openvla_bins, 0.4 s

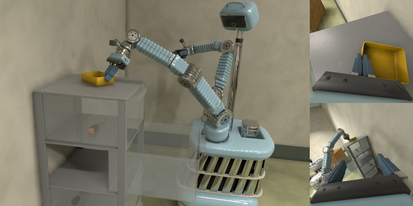R 143 -351 1970, -63 27 -73, -76 -4 65, 94. L -215 -112 1225, -50 83 -24, -71 -23 67, 6. Camera 1175, 4 -96 -29

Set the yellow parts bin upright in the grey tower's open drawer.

128 128 128 128 128 128 255 142 103 135 128 128 128 1
